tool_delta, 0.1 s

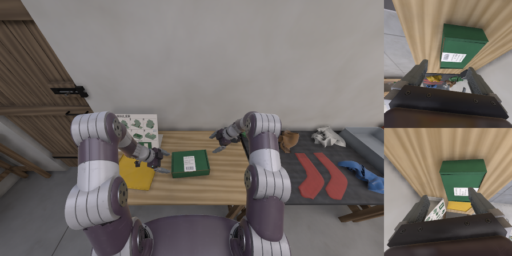R 140 654 534, -52 84 14, 12 23 -97, 94. L -144 655 399, 55 81 20, -11 -17 98, 94. Base. Camera 854, 0 69 73, 100 0 0

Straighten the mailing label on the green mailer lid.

done
